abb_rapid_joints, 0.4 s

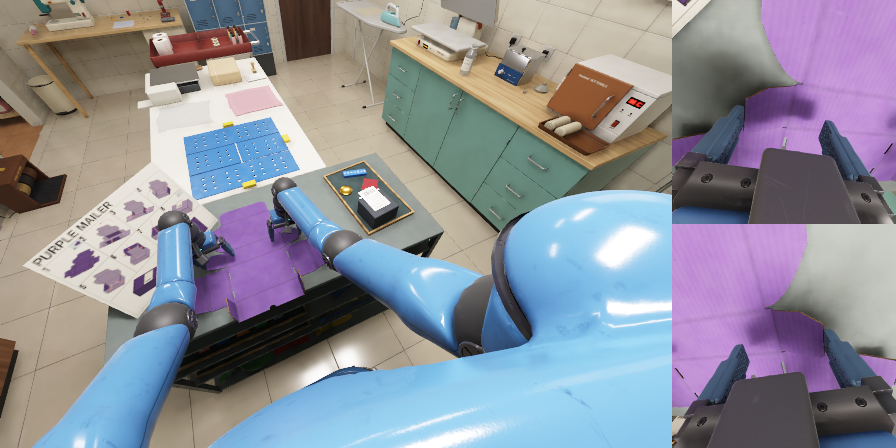R joints -10 44 41 9 -84 9, 662 -82 43, 0 15 -99, 0 -99 -15, 94. L joints -1 41 46 9 -87 1, 662 169 43, 0 -15 -99, 0 -99 15, 94. Torso joints 760. Base. Camera 97 -31 817, 54 -25 -80, -42 -91 0
T_ROB_R: MoveAbsJ [-9.8,43.7,41.4,8.5,-83.6,9.2], vmax, fine, tool0;
T_ROB_R: g_MoveTo 94.0;
T_ROB_L: MoveAbsJ [-1.3,41.0,46.5,8.7,-87.3,1.2], vmax, fine, tool0;
T_ROB_L: g_MoveTo 94.0;
Set_torso [760.0];
Set_base [0.0,0.0,0.0];

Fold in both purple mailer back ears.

T_ROB_R: MoveAbsJ [-5.7,40.9,49.9,23.6,-88.5,5.8], vmax, fine, tool0;
T_ROB_R: g_MoveTo 93.6;
T_ROB_L: MoveAbsJ [2.9,40.0,51.5,23.7,-92.4,-1.9], vmax, fine, tool0;
T_ROB_L: g_MoveTo 93.7;
Set_base [-0.2,0.0,0.0];
